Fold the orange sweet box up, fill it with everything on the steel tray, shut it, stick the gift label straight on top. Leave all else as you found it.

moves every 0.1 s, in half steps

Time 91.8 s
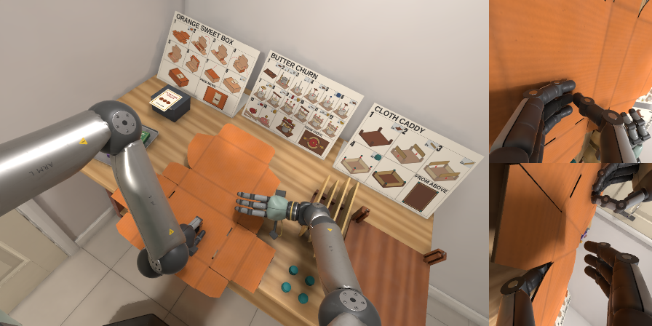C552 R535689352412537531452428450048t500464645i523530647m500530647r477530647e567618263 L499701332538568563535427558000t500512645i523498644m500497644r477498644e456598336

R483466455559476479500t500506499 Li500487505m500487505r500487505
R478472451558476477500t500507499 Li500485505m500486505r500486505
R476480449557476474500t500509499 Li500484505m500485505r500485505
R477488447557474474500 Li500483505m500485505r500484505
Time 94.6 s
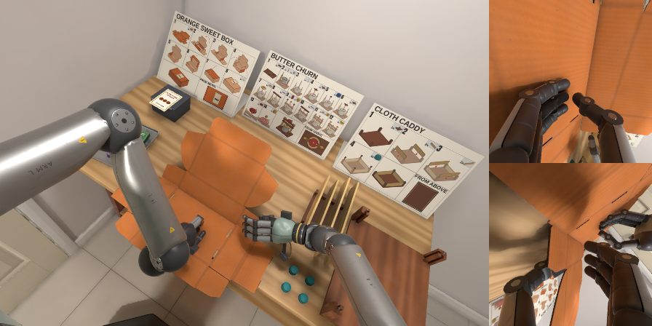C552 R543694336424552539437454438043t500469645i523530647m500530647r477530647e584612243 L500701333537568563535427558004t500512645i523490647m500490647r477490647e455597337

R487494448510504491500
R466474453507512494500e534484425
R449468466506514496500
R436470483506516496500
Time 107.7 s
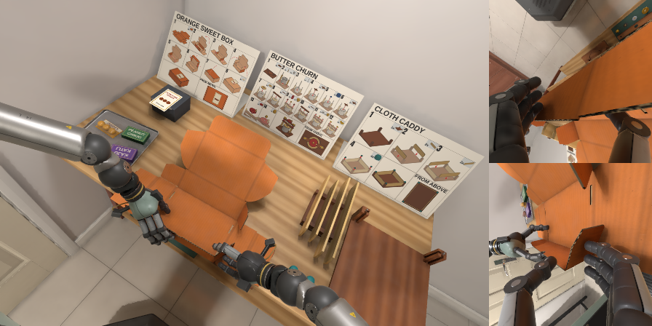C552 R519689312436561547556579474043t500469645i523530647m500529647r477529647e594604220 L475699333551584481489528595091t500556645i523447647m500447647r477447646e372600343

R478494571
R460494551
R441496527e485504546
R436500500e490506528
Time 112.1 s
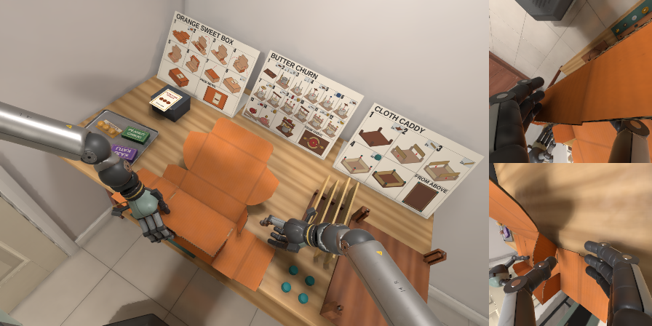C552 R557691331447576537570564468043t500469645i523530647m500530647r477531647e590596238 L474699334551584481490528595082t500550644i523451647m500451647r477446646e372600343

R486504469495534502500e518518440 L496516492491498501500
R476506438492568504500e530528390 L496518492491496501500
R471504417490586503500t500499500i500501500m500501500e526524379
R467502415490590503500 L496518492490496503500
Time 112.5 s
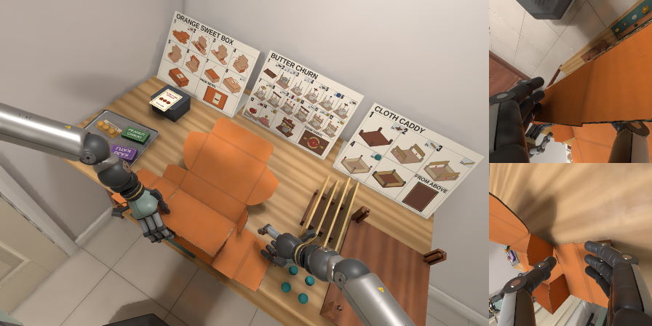C552 R552693320465578551549562439044t500468645i523530647m500530647r477531647e595600219 L475699334552584482489528595082t500550644i523451647m500451647r477446646e371601342

R465506421490592503500t500499500r500501500
R464508425490592503500r500500499 L496520494
R468506431490582503500t500499500i500501500m500501500r500501500 L496520494490496503500
R473506441493570502500r500501500
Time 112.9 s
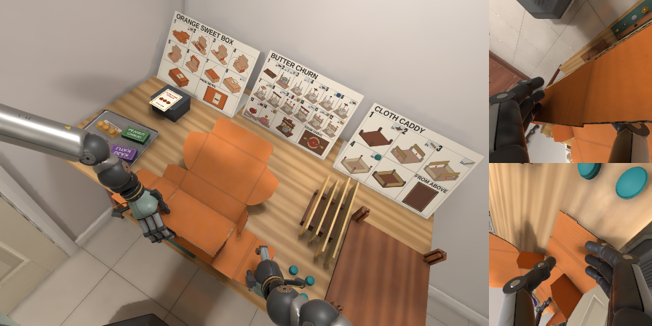C552 R546693304500582558498558418045t500468645i523531647m500531647r477531647e595605210 L475699334552584482488528595082t500550644i523451647m500451647r477445646e372601342

R476508449493562502500e484544539
R479520454493556502500e475556555
R481534459493552502500e465568570
R492544482496534500500e471554549
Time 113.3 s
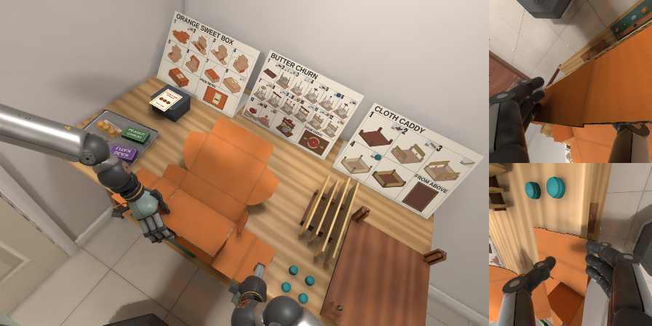C552 R542697293522584549463554424046t500467645i523532647m500531647r477532647e590616219 L475699334552584483488527595082t500550644i523451647m500451647r477445646e372601342

R506552507496514499500
R518536521
R524510528500500500500
R528476523
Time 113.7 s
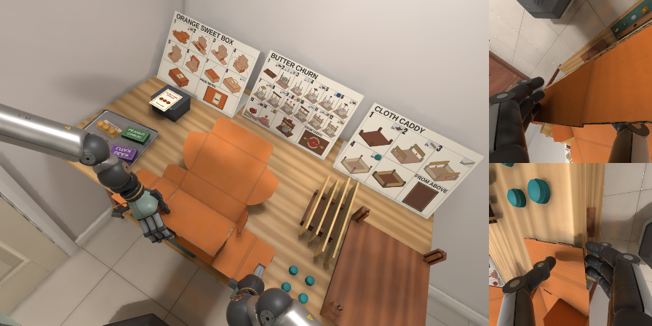C552 R545704296526585547458553426046t500467645i523532647m500531647r477532647e589619221 L475699334552584483488527595081t500550644i523451647m500451647r477445646e372601342

R529452513501500503500
R522436508506498507500
R511428510512494513500
R494428515515492518500r500498500
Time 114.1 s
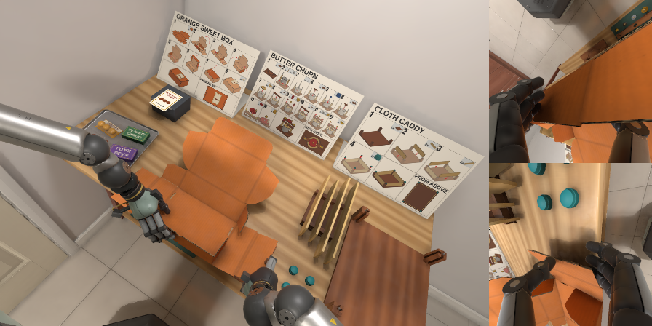C552 R549692299520584551457554428047t500467645i523532647m500532647r477535647e592612215 L475699334552583483488528595081t500550644i523451647m500451647r477445646e372601342

R482432521514494525500r500496499
R469442527512500536500
R460454528508504548500r500495499
R457466531501512554500r500496499e503484497
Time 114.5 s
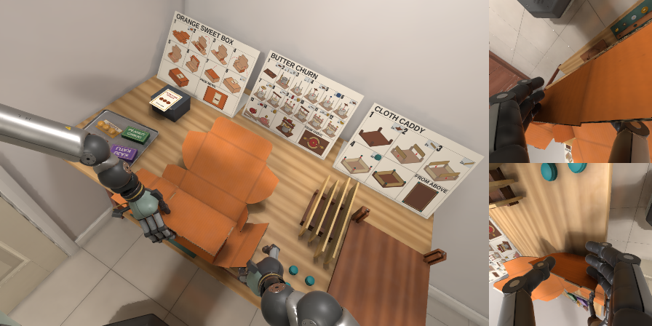C552 R542679304499581558444548432047t500467645i523532647m500532647r477532647e594607208 L475699334552584483487528595081t500550644i523451647m500451647r477445646e372601342

R457480531492520557500
R457492529484526554500
R460500528481530552500
R464502527474534548500
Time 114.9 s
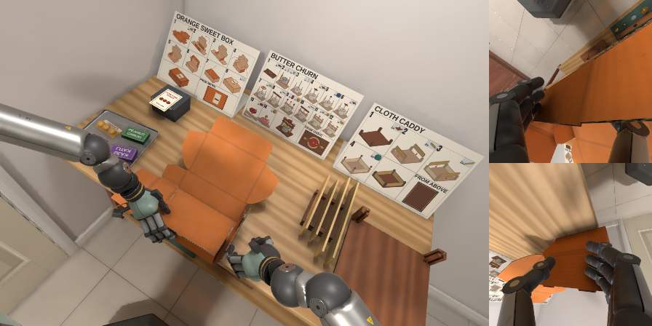C552 R533677310476581553419513443047t500467645i523532647m500532647r477530646e594607213 L475699334552584483487528595081t500550644i523451647m500451647r477445646e372601342

R469504525469536544500r500500501
R474504524467536537500r500501501
R476506523463538535500r500502501
R478506524463542531500
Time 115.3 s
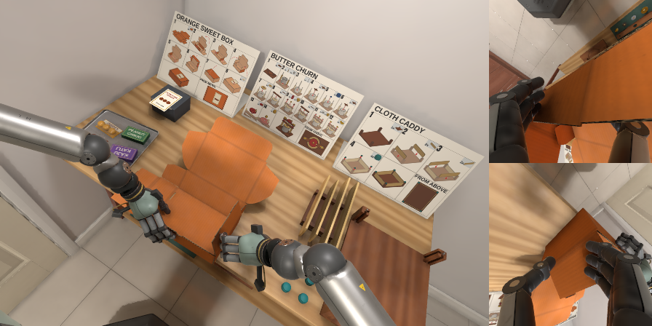C552 R527678315464584540408476470047t500467645i523532647m500532647r477529646e592609224 L475699334552584483487528595081t500550644i523451647m500451647r477445646e372601342

R477508521462544527500r500503501
R477508517461544524500r500504501
R477510515461544520500e480502554
R478514513465544515500r500505501
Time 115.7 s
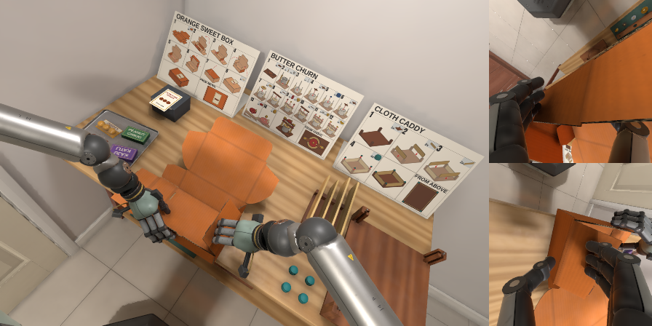C552 R522680319460587528411455511047t500467645i523532647m500531647r477530647e587610236 L475699334552584483487528595081t500550644i523451647m500451647r477445646e372601342

R479518511469540510500
R478522509475532505500m500501500r500503500e480504542
R480524508481524499500e482498538
R485522505489516494500i500503501r500501500
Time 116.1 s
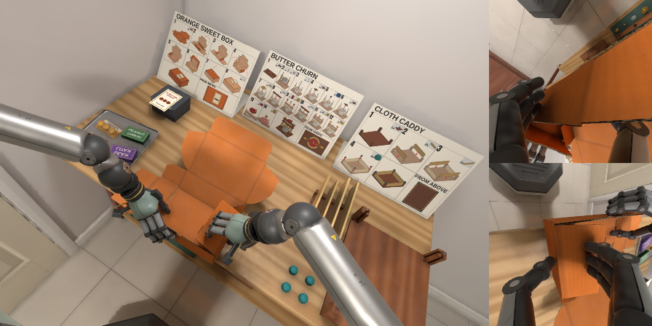C552 R518684321462590521420456541047t500467645i523530646m500531646r477534647e583611244 L475699334552584483487528595081t500550644i523451647m500451647r477445646e372601342

R488522504495508492500r500498500
Ri500504501
R496510500499500497500
R496510500i500505501
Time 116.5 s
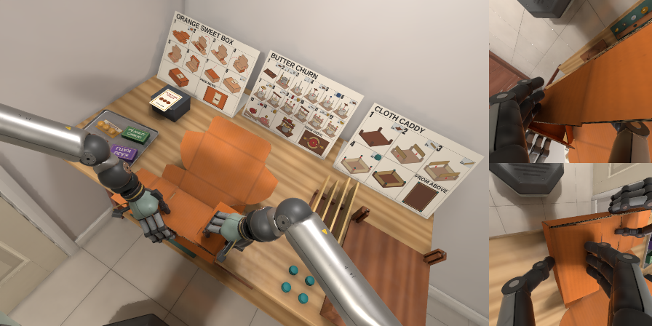C552 R517685321465592520420460545048t500466645i523530646m500532647r477533647e582611247 L475699334552584483487527595081t500550644i523451647m500451647r477445646e372601342

hold
L495518492
Ri500500501 L492496488
Ri500498500r500499500 L487466482
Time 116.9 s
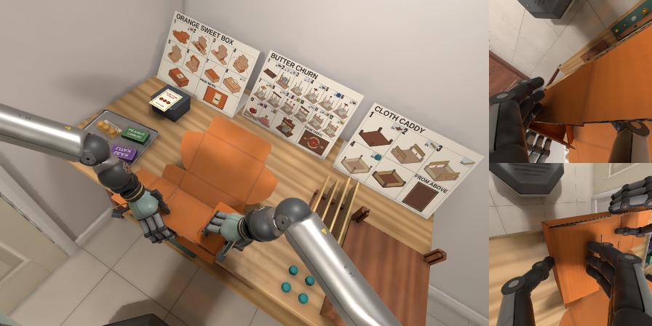C552 R517686322465592520420460545049t500465645i523534647m500532646r477533647e582611247 L474699333551584482487529595083t500551645i523451647m500451647r477447646e371601342

L494430487t500501500i500498500m500498500r500502500
Rt500502499i500497499 L498408493497502501500t500502500
L513406516505508504500t500503500i500496500m500496500r500499500
Ri500497499 L530412539514514507500t500501500i500499500m500499500r500500501e540450524
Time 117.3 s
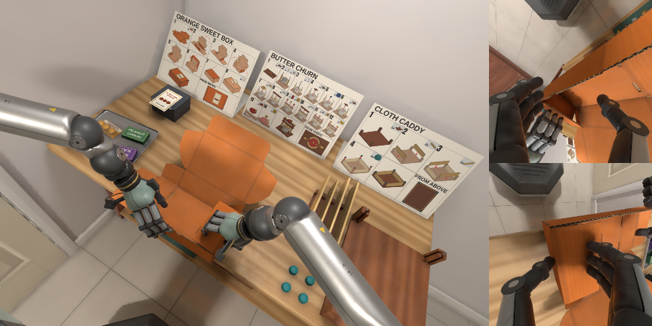C552 R517686322465592520421460546049t500466645i523533647m500532647r477533647e582612247 L474682333550584481488529595086t500553645i523449647m500449647r477448646e368593342

Rt500502500r500498500 L549422563522522510500t500501500i500499500m500499500r500499500e571444533
Ri500498500m500499500 L564426581529530513500t500499500i500501500r500501500e597438538
Rr500497499 L568430587533534514500m500501500r500502500
Rt500503500 L568430587533532514500t500499500r500501500
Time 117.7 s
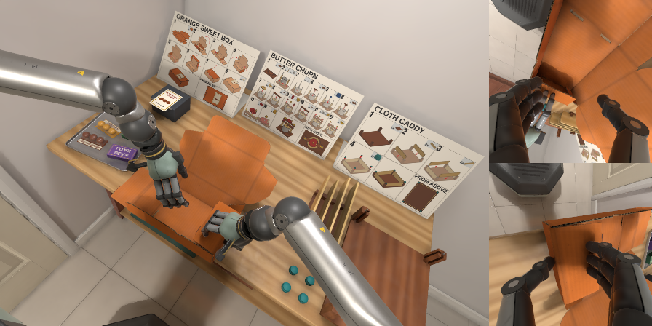C552 R517686322465592520421460545049t500466645i523532646m500533647r477533647e581611247 L486666350539591489507509599087t500553645i523449647m500448647r477448647e386581349

L566432586533532514500m500500499
L566432586533532514500t500494500i500503500m500502500r500503500
Rm500498500r500498500 L567434589535532515500t500498500i500502500r500502500e614436491
L564438586533530514500t500495500i500502500m500503500r500503500e611442482
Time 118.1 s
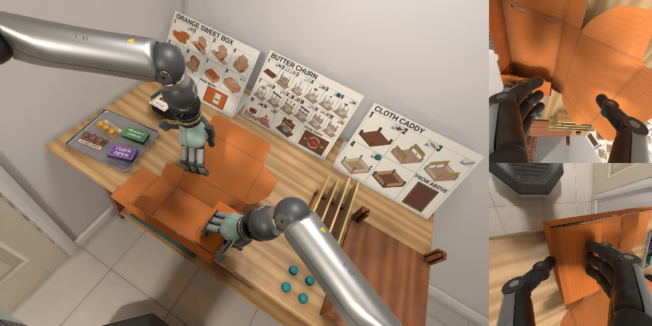C552 R517686322465592520421460545048t500467645i523532646m500533647r477531646e582611247 L501651370528596504532487594082t500550645i523450647m500450647r477450647e410567349

L560452584526524510500t500502500m500501500r500501500e604462479
Rt500502500 L556474578519516507500t500501500m500501500
Rm500497500r500499501 L546500571511508504500t500493500i500505500m500505500r500505500
Ri500498500 L540518560t500499500i500502500m500502500r500501500
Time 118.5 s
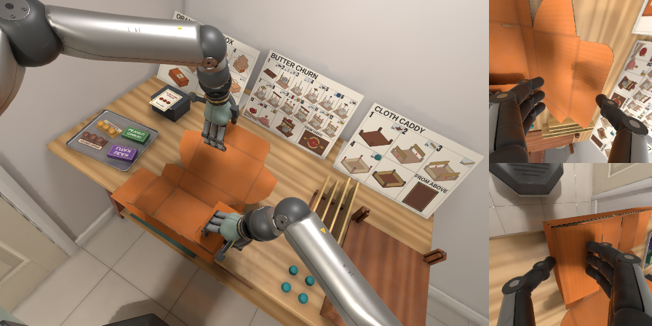C552 R517686322465591520421460545048t500467645i523532647m500533647r477531646e582612247 L513645388523596513545477586080t500549645i523452647m500452647r477452647e430563345

L527538538t500497500m500502500r500502500
L513550516t500502500m500499500r500499500
Rt500501500 L503550499
L499544491i500501500m500501500r500501500
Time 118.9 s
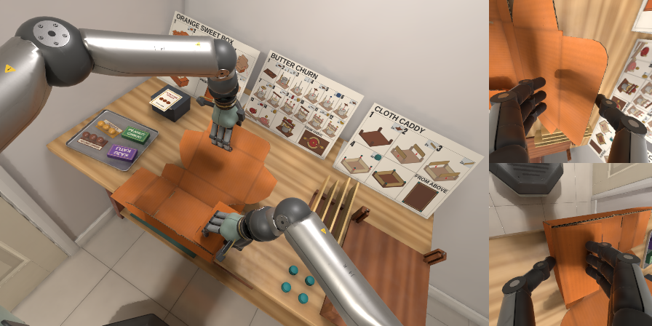C552 R517686322465591520421460545047t500467645i523531647m500532647r477531647e582612247 L518654393523596514545477586077t500548645i523453647m500453647r477453647e438569344

L496528483t500500499m500501500r500501500
L496510477t500499500
L495490466
L493474457
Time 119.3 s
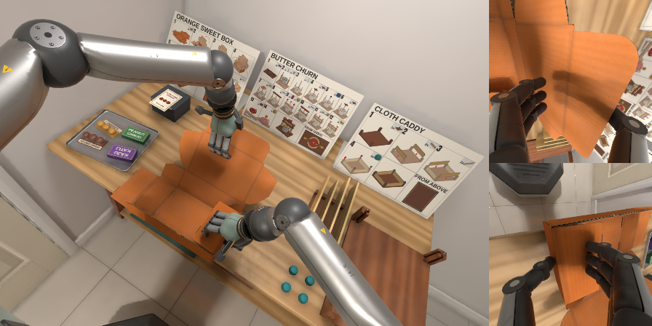C552 R517686322465591520421460545047t500467645i523531647m500531647r477531647e582612247 L517657388523596514545476586076t500548645i523454647m500454647r477454647e435570346

Ri500500501 L486462446
Ri500501500 L475458440
Rr500500499 L467460434
L463464433t500501500
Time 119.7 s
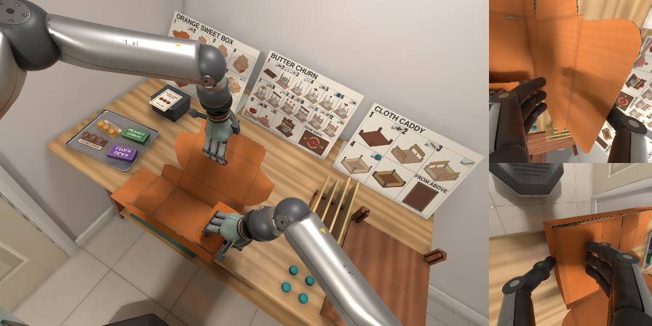C552 R517686322465592520421460546046t500467645i523531647m500531647r477531647e582612247 L513649376523596515545476586076t500547645i523454647m500454647r477454647e425564347

L461468432e457476501
Rt500500499m500500499r500501500 L460472430e460478500
L459480427e464484499
L459486427
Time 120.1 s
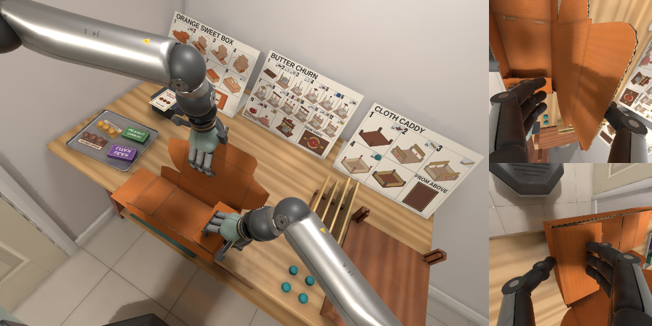C552 R517686322465592520421460546047t500467645i523532647m500531646r477531646e582612247 L504643360523596515545476586076t500548645i523454647m500454647r477454647e415560347

L461490428
Rm500501501 L459494427
Rr500500501 L461498428
L461502428t500499500
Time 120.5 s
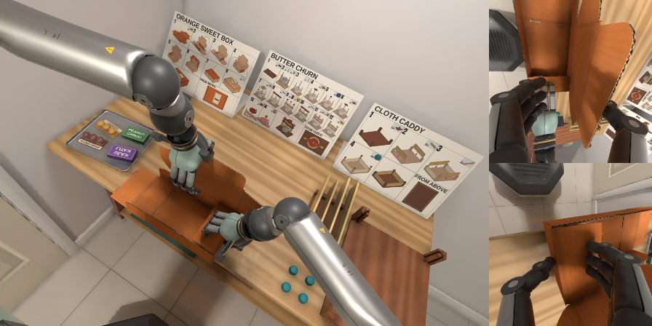C552 R517686322465592520421460546047t500467644i523532647m500532646r477532646e582612247 L496642345524596514545476586077t500548645i523454647m500454647r477454647e408558347

L473502452
Rt500500501 L489500479
hold
hold
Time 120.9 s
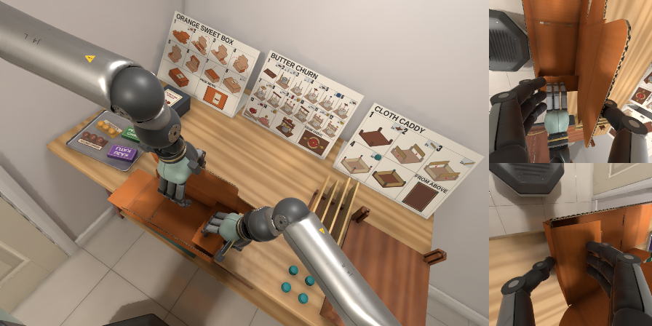C552 R517687322465592520420460545048t500467645i523532647m500532647r477533647e582612247 L492642339524596514545476586077t500549645i523454647m500454647r477454647e406558347

R494520504493494485500t500499500 L501500498
R488536508485490471500t500502500i500498500m500498500r500497499 Lt500498500
R484538509480494467500t500503500i500499500r500498500e438476592
R490534505482498468500t500506499i500497500m500497499r500497499e438466586
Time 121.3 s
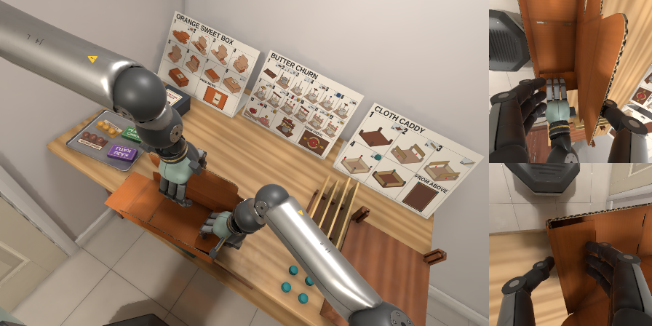C552 R516693323480597510413477544047t500467645i523531647m500531647r477532647e574609259 L493643339523596514545477586077t500549645i523454647m500454647r477454647e406558347

R494526500487498472500t500506499e446464570 Lt500498500e501494498
R497522497489500477500t500507499m500498500r500497500e452468555
R500518496492500482500i500498499m500498500e459476542
R502518494492500486500t500506499i500497499m500497500r500497500e468488529 L501496498t500498500
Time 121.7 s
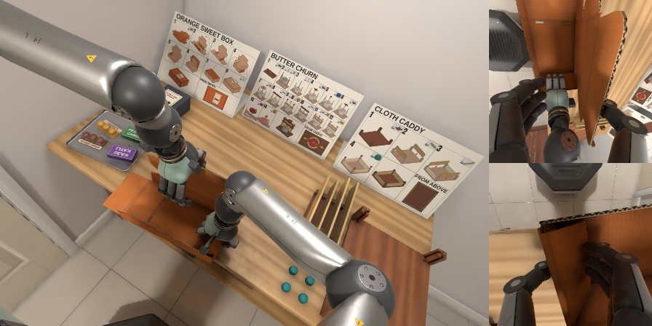C552 R516697323498600502411497545041t500470644i523529646m500529646r477530646e564602271 L492643339523596514545477586077t500548645i523454647m500454647r477454647e406557346

R504516495493500489500t500507499i500497500m500496500r500496500e472490524 L503486503e502484494
R507512494495500492500t500507499i500497500m500496500r500495500e478488519 L507470509e500468487
R507506494498500495500t500507499i500496500m500495500r500494500e487488512 L506450517t500498500e495464485
R505502493t500507498i500495499m500495499r500494499e493488506 L501438522e488470487
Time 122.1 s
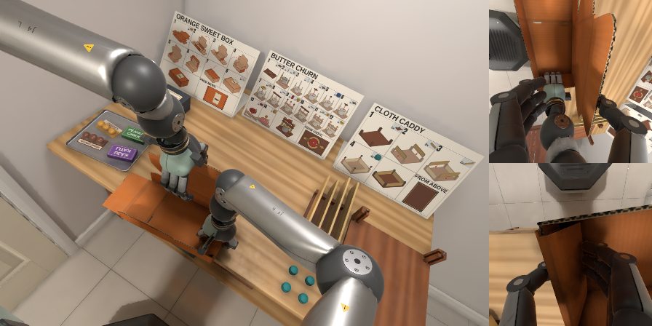C552 R517700322504600498411504545031t500476644i523525646m500525646r477526646e560600275 L493637341523596514545477586076t500547645i523454647m500454647r477454647e406552344

R504498495t500507498i500495499m500494499r500493499e499488504 L485436512e477466483
R504498495t500508498i500495499m500493499r500493498e502488501 L470442495i500502500m500502500r500502500e464458476
R501496496502500501500i500496500r500493499 L449462460t500498500e455466477
R501496496503500503500t500508498i500496499m500494499r500493498 L435482427500498500500t500493500i500504500m500504500r500504500e445484486
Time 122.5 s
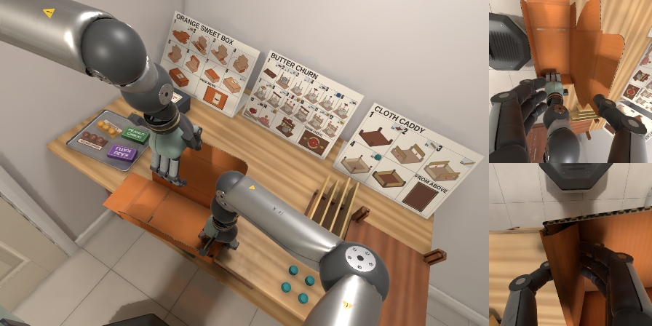C552 R518700322504600498411504545023t500480643i523520645m500521646r477522646e560597275 L487625340524596514545477586073t500546645i523455647m500455647r477455647e397544339

R501496496504500506500t500509497i500495499m500493498r500492498 L437500423491490497500t500498500i500502500m500502500r500502500e445508494
R501496496507500505500t500510497i500495499m500493498r500492498 L449512441477478494500t500494500i500503500m500504500r500503500e442528502
R503498497513500505500t500510497i500494499m500492498r500491498 L473524471455460488500t500499500i500501500m500501500r500501500e436556510
R506498496517498506500t500511497m500492498 L489534496438442483500t500497500i500502500m500502500r500502500
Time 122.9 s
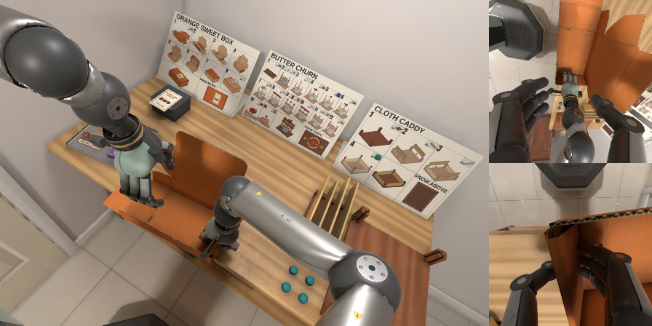C552 R518699322500600504411498545020t500482643i523519645m500520646r477520646e565597271 L476627327528596502528490595066t500542645i523458647m500458647r477458647e384549339

R508496495519498507500t500511497i500493499m500491498r500491498 L497538509430434481500t500492499i500505500m500505500r500505500
R507496494521500508500t500512496i500493498r500491497 L498540512430434481500t500499500i500503500m500503500r500503500
R505496493520500510500t500513495i500492497m500490497r500490497 L498540510431434479500t500497500
R505496493517498506500t500514495i500491497m500490497r500489497 L498540510431434479500t500501500i500501500m500501500r500501500
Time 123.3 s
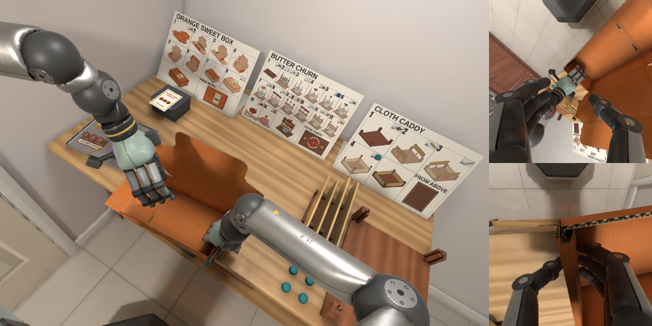C552 R520699321494598518411487543015t500485642i523517645m500517646r477518646e574599263 L476636330549583473481541589059t500538645i523461647m500461647r477461647e366570339

R502496494511498504500i500491497m500489496 L497540507433434479500i500502500r500502500
Rt500513495i500491497r500489496 L497542507433434479500t500499500m500502500
Rt500513495i500490497m500489496r500489496 L501544509433436479500t500498500i500501500m500501500r500501500
R501498498502500501500t500514495r500489496 L509548510441442480500t500494500i500502500m500503500r500502500e463540473
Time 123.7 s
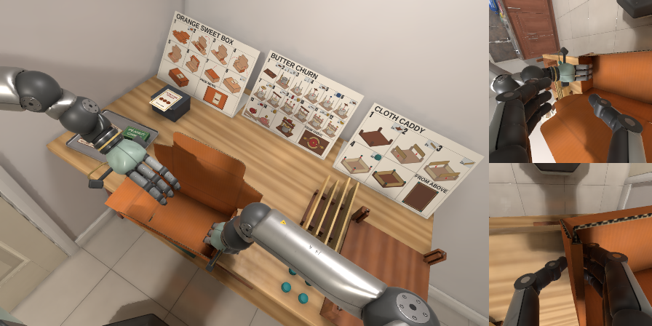C552 R520699321492597523411483542008t500488642i523513644m500514645r477515645e576599260 L477645332575557467456580540058t500538645i523462647m500462647r477462647e351586330

L531562514461460485500t500499500i500501500m500501500r500501500
Rt500514494i500491497m500490496r500489496 L553576518478476492500t500501500m500501500r500502500
R503500499t500514494i500490497m500489497r500488496 L569582521i500501500r500501500
Rt500515493m500489496 L579572523
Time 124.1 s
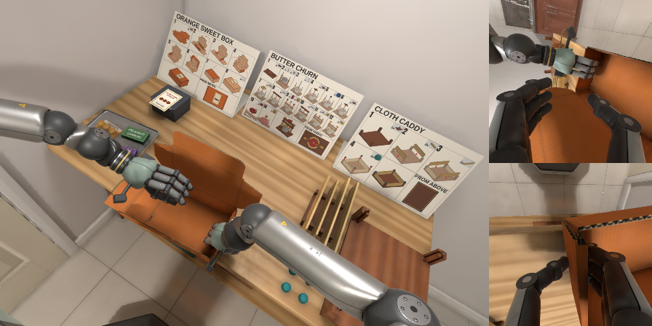C552 R520699321492597523411483542004t500490642i523511644m500512645r477513645e576599259 L486660336585546473456589513056t500537645i523463647m500463647r477463647e358593336

Rt500516492i500489496m500488496r500487495 L589550520501500498500
Rt500518491i500489495m500488495 L593526515
L593512509e589514537
Rt500520490i500488495m500487495r500486494 L591508502
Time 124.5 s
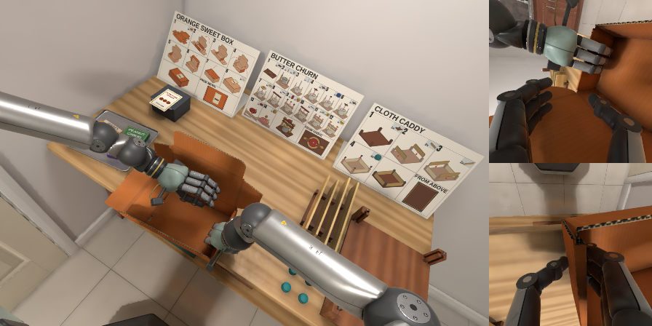C552 R520699321492597523411483541004t500490642i523510644m500511645r477512645e576600259 L506669340585545473457589513056t500537645i523464647m500463647r477463647e377598345

L584508491502498501500
R501498498t500521489i500487494m500486494r500485494 L574510478
L571510471
L563510468
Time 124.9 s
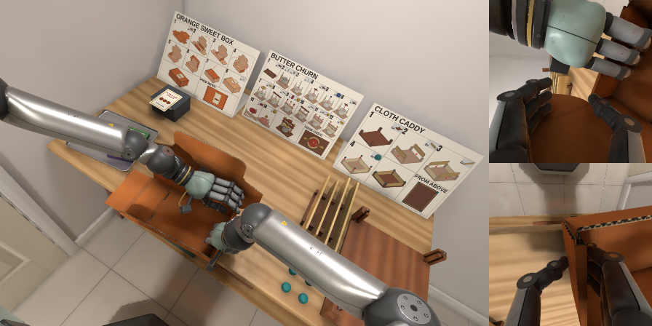C552 R520699321492597523411483541003t500490642i523510645m500511645r477512646e576600259 L523671337585545473457589513056t500537645i523464647m500463647r477463647e393603349

L538504478e539506504
L512500492
hold
hold
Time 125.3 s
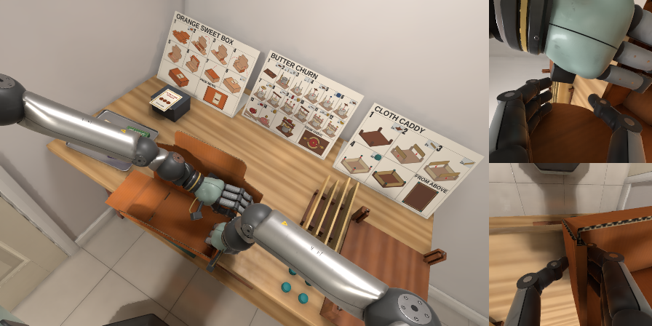C552 R520699321492597523411483541003t500490642i523510645m500511645r477512646e576600259 L528672335585545474457589513056t500537645i523464647m500463647r477463647e398604349

hold
hold
L501498498
R501496496t500520490i500486494r500485493
hold
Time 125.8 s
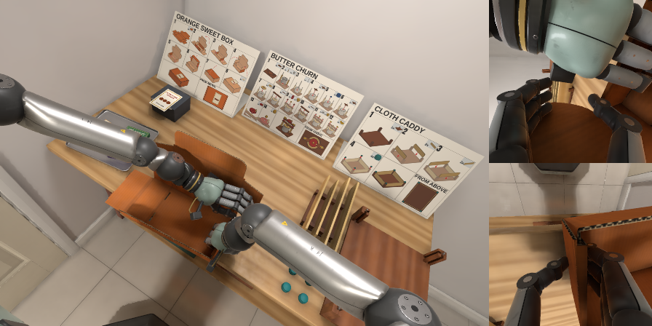C552 R520699321492597523411483542003t500490642i523510645m500511645r477512646e577599259 L528672335585545474457589513056t500537645i523464647m500463647r477463647e398604349

hold
hold
L497512501500498500500
R499498497 L494526504500494500500
L495528502
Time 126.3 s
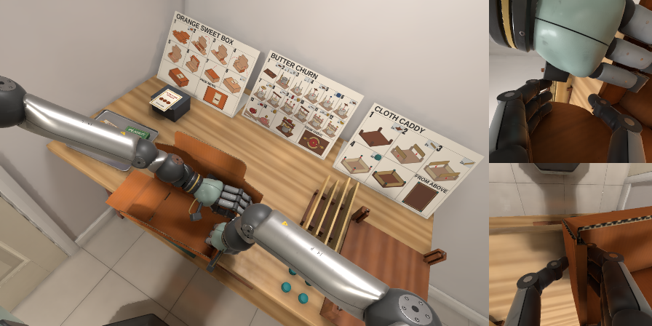C552 R520699321492597523411483542003t500490643i523510645m500511645r477512646e577599259 L527675336586545475457589512056t500537645i523464647m500463647r477463647e397605349

Rt500518491m500487494r500486493 L496522499
Rt500514494i500489495m500489496r500488495 L497520497t500503501
Rt500512495i500491496m500491496r500490495 L497516497t500505501
Rt500510496i500492497m500492497r500491496 L495512496t500507501
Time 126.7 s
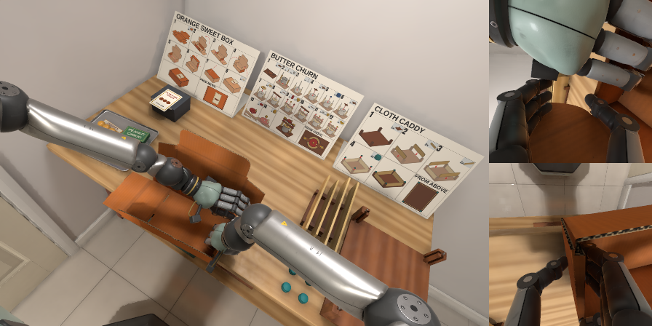C552 R520699320492597523411483542004t500489643i523509644m500511646r477512646e576600259 L527678336586545476457589512051t500532644i523464647m500463647r477463647e398607348

Rt500507497i500495498m500495498r500494497 L495510496t500509501
Rt500503499i500498499m500498499r500498499 L493510497t500511501
Rt500501500i500500499m500500499r500501500 Lt500513501
Rt500500499i500501500m500501500 L493510497t500514501
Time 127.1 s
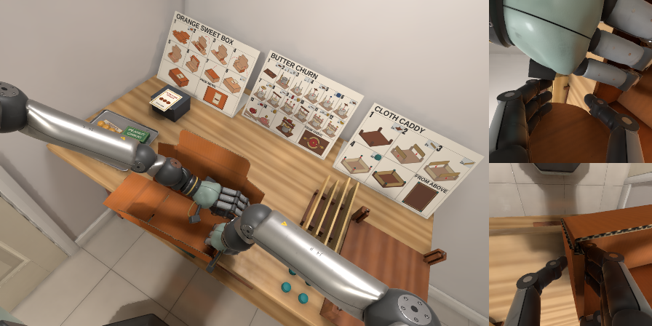C552 R520699320492597523411483542006t500487644i523510644m500511646r477513646e576600259 L527678336586545476457589512050t500531644i523464647m500463647r477463647e397608348

Rt500500499 Lt500516501
L494510500t500516501
Lt500517502
Lt500518502
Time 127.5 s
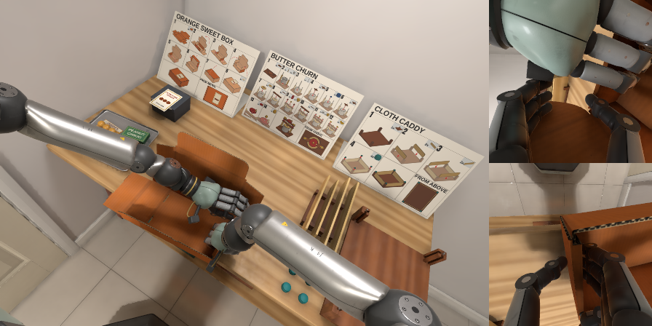C552 R520699321492597524411483541008t500486644i523511645m500512646r477513646e577599259 L526678336586544476457590512052t500533644i523464647m500463647r477463647e397608348

Lt500519501
Rt500498501i500503502m500501500r500501500 L496508500t500519501
Rt500500501m500499500r500499500 L497492497501498503500t500520501
Rt500506498i500499500m500496499r500496499 L496476492501496503500
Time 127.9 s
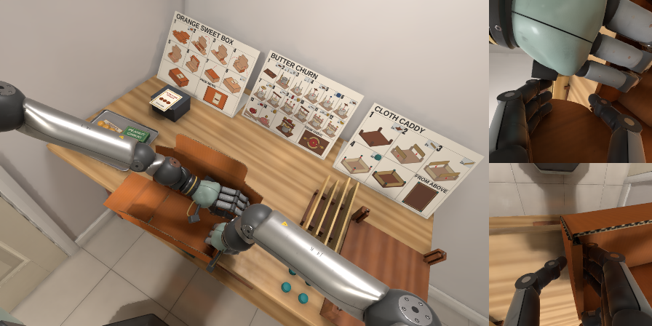C552 R520699321492597523411483541009t500486644i523513646m500513646r477514646e577599259 L526676336586545477456589512060t500541646i523464647m500463647r477463647e397607348

Rt500516493i500493498m500491497r500491497 L498470489t500517500
Rt500524486i500488494m500487494r500486494 L499474491500498500500t500510499
Rt500525486i500488495m500486494r500485494 L500480494t500494500e501488503
R500498496500502500500t500525486i500488495m500484494r500484494 Lt500487500
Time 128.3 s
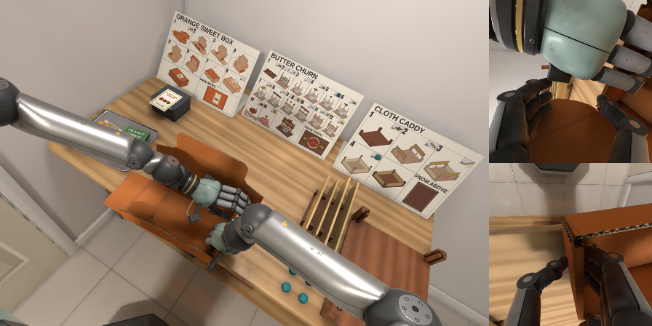C552 R520699321492597523411483542004t500490643i523510645m500511645r477512646e577599259 L526672335586545478456589511069t500550645i523464647m500463647r477463647e395604349

R501500492500506500500 L505496491500506500500t500486500
R502500488500510500500t500524486m500484493r500484493 L507500486500512500500
R506498483500516500500 L512498479500516500500
R507498481500520500500 L513498475500518500500
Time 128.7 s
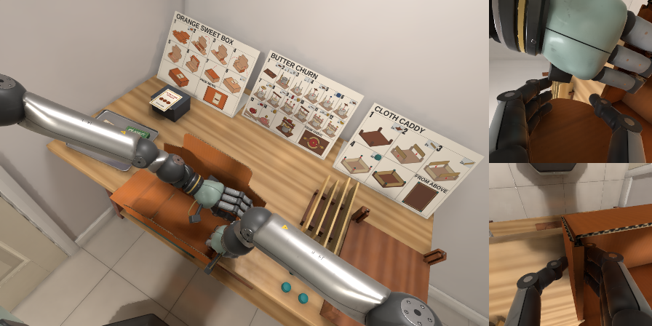C552 R521699318494597524415483550003t500490643i523510645m500510646r477511646e577600258 L528672331584545470457589515058t500539645i523464647m500463647r477463647e398604349

R503498486500514500500 L511498483500514500500
hold
hold
hold
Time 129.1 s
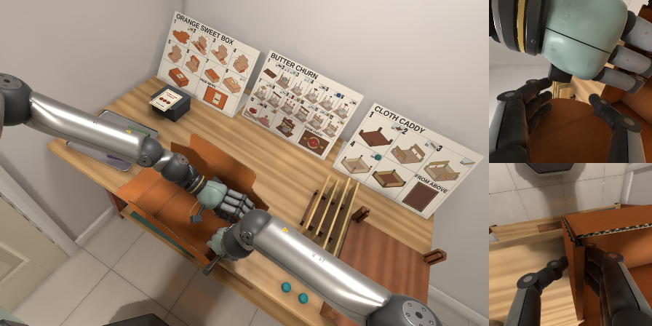C552 R521699317495597524417483553003t500490643i523510645m500510646r477511646e578600257 L529672330582545466458589517057t500538645i523464647m500463647r477463647e400604350

L499498497
Rt500523487m500485493r500486494 L492498499t500498500i500502500m500502500r500502500
R501498498496500500500t500521489i500490496m500487494r500487495 L457494514500502500500t500497500
R501498498492500499500t500515493i500493497m500490496r500490496 L416490531500504500500t500491498i500505499m500505499r500505499e434478495
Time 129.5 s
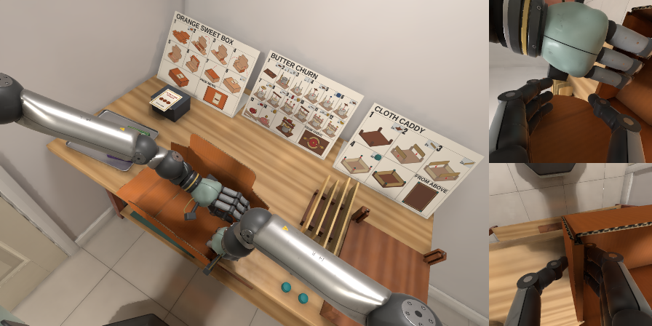C552 R521699317495597522417484553003t500489643i523510645m500510646r477511646e577600258 L523672332582545466458589517054t500537645i523465647m500465647r477465647e397603349

R498496499487500500500t500505498i500497499m500496499r500497499 L390486544t500497500i500503500m500503500r500503500e411468488
R497498501483498500500t500500499i500500499m500501500r500501500 L380482547503502499500t500495499i500503500m500503500r500503500e405472480
R498498499481498499500t500500499i500501500 L382482548507506498500t500487497i500507499m500507499r500507499e411470475
R500496500483498500500t500502499i500499500m500499500r500499500 L388484548516514497500t500497500i500503500m500502500r500503500e426466475
